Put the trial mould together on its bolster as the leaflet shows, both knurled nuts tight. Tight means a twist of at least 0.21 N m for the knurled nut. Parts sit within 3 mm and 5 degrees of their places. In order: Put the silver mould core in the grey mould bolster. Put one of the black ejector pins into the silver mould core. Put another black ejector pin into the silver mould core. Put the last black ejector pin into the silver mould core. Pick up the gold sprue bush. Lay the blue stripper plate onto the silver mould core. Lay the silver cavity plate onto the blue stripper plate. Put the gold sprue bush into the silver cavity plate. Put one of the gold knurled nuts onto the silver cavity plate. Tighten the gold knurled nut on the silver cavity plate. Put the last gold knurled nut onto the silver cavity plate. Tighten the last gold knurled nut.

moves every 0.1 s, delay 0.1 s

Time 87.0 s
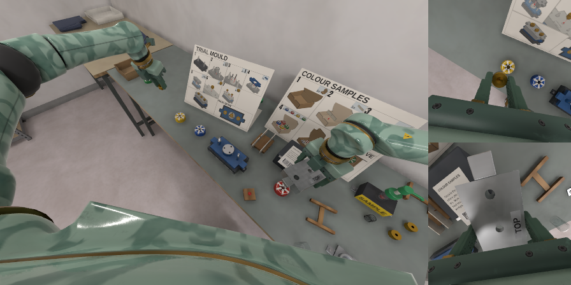C556 R577618304500600500529499404080e628543261 L445601393513596527590500457027e407537314

R465494544501525500500
R465495543501524500500
R465497543501524500500
R465498543501524500500
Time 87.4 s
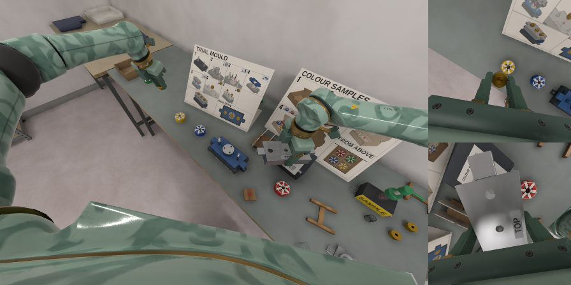C556 R562618323500600499491499400080e613547278 L445601393513596527590500457027e407537314

R465500543501526500500
R465502543502528500500
R465504542502530500500
R467505539502529499500
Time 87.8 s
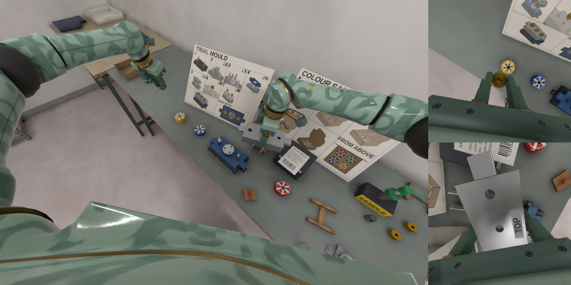C556 R547619341500600499452499412080e592551290 L445601393513596527590500457027e407537314

R475506530501523499500
R484507520501515500500
R494503510502507500500
hold
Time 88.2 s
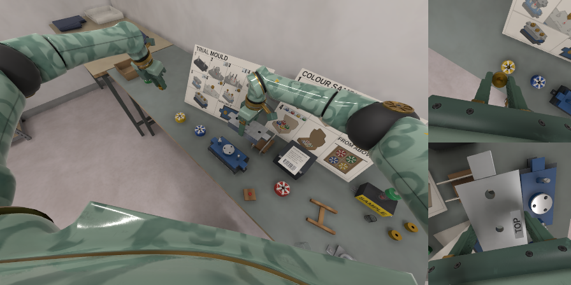C556 R537624353500600499427499431080e578554294 L445601393513596527590500457027e408537314

R502497500501500500500
hold
R499497498
R490497489
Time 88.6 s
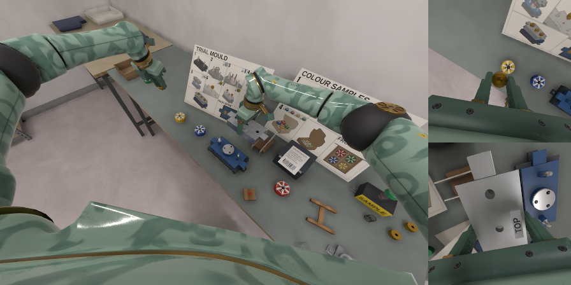C556 R537624353500600501427500432080e578554294 L445601393513596527590500456027e408537314

R480497479
R473497471
R470497469
R470498470
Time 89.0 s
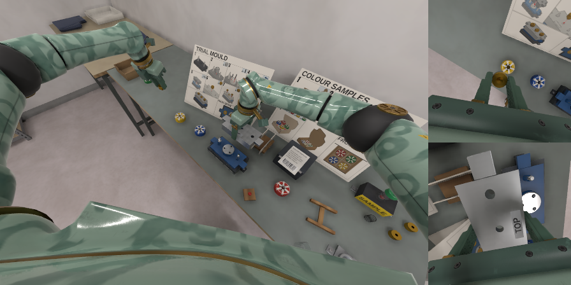C556 R528624344500600501427501432080e579555294 L445601393513596527590500456027e408537314

R474499474
R483502482
R492506491
R498509497
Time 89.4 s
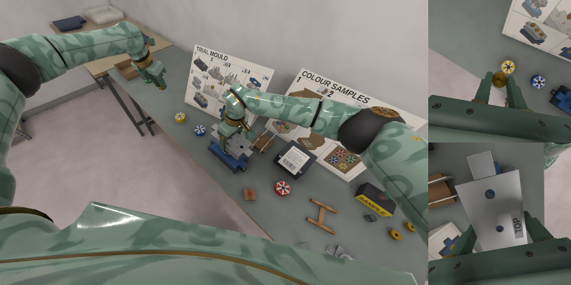C556 R518626335500600501427501432080e577558294 L445601393513596527590500456027e408537314

R500509499
R500508499
R500508499
R500508499
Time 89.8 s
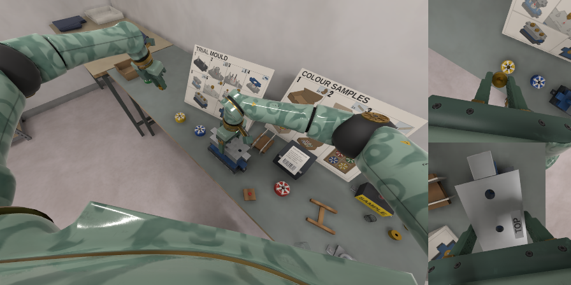C556 R518631335500600501427500432080e576561293 L445601393513596527590500456027e408537314

R500507499
R500508499
R500510499
R500509499
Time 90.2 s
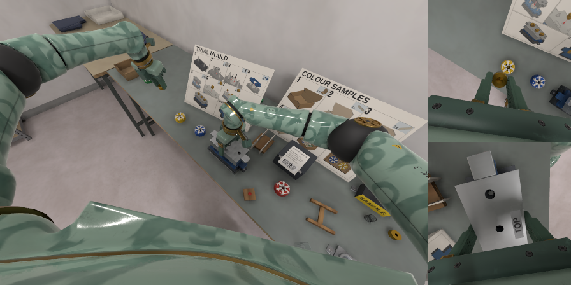C556 R518636335500600501427500432080e574564292 L445601393513596527590500456027e408537314

R500506499
R500504499
R500503499
R500502499
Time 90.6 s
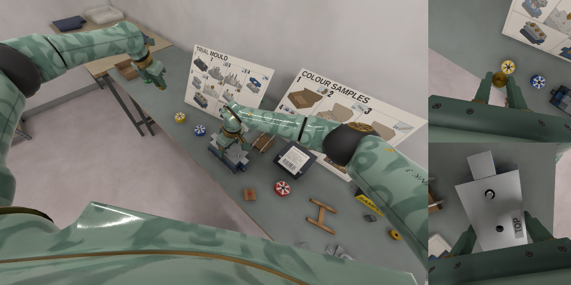C556 R518640335500600501427501432080e573565292 L445601393513596527590500456027e408537314

hold
hold
R500500499
R500501499500501500516
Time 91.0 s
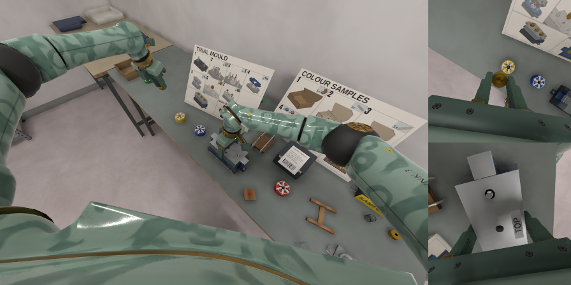C556 R518640335500600501427501432080e573565292 L445601393513596527590500456027e408537314

R500500499
R500500499500500500500
hold
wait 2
R501484499e505495501 L511502491
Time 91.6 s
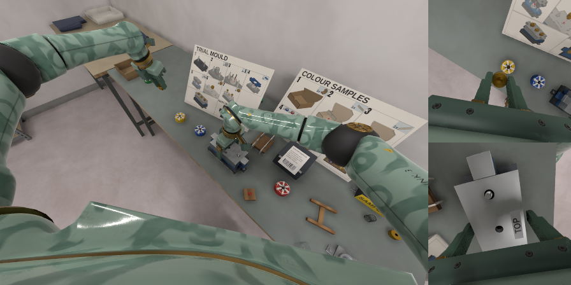C556 R518640335500600501427500432096e573565292 L445601393513596527590500456027e408537314

R502469498 L523505482
R512462493500496500500 L533507474
R524464486499491500500 L538508469
R536474479499487500500 L541509467
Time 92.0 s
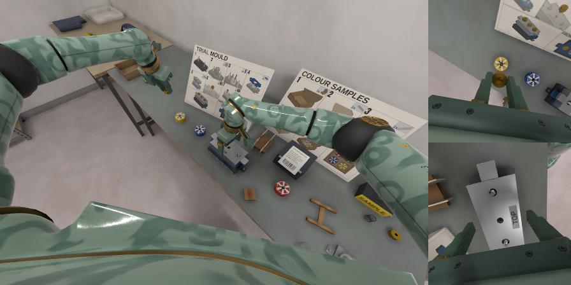C556 R522628333500600501430501429096e583557292 L456604385512595527590501457027e407537314

R545487474499485500500 L542509467
R548493471499484500500 L542510467
R548494471499483500500 L542510467499501499500e515498507
R548494471499483500500 L541510468
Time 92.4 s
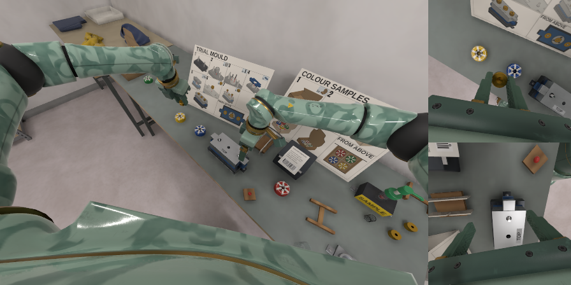C556 R540622323499600501447501415096e604552284 L473609371512596527590501457027e411537316

R548494471499483500500 L541509468
R548494471499483500500 L541510467
R548494471499483499500 L540510467
R548494471499483499500 L540509468
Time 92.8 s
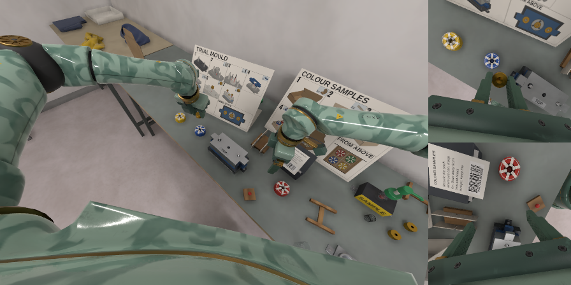C556 R561619311499600501470501405096e622546269 L491613358513596527590500456027e422538320

R548494472499483500500 L541509468500500499500
R548495472499483500500 L541510467
R545495473499484500500 L540510468e537504505
R537495478499487499500 L535511472
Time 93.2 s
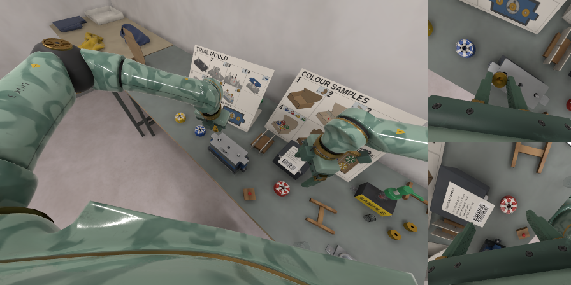C556 R581617299499600501495501400096e634541249 L509618344513596527590500457027e437540322

R527497483499491499500 L528512478
R514498491499495500500 L516515487
L506517494
L501511498
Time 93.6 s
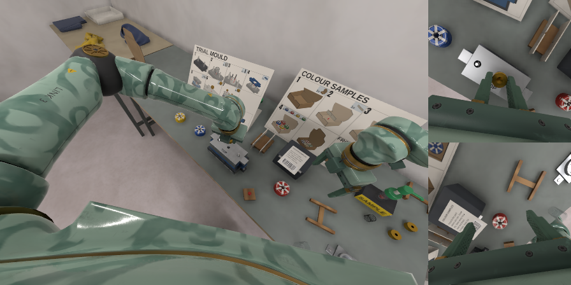C556 R590615293499600500507500400096e637539241 L519624336513596527590500457027e445545322

L500504499
hold
hold
L498503499
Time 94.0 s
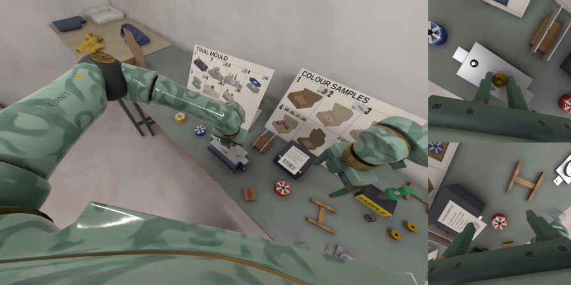C556 R590615293499600500507500400096e637539241 L519626336513595527590500457027e446546322

L495507499500501500500
L496508499
L498506499
L499505500
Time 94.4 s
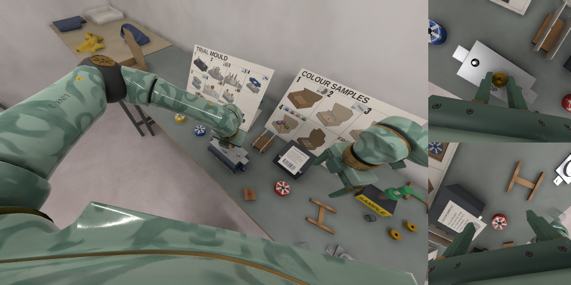C556 R591615293499600500507500400096e637539241 L518629335513596527590500456027e445548322

L499505500
L499505500
L500505499
L500506499
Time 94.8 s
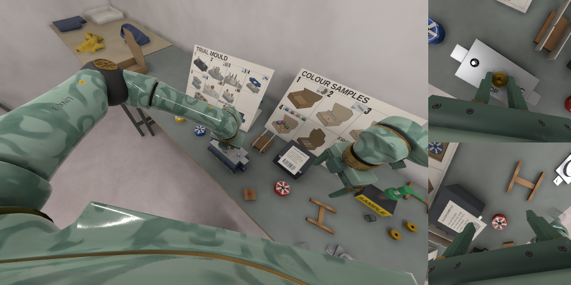C556 R590615293499600500507500400096e637539241 L518631336513595527590500456027e445549322

L500506499
hold
hold
hold
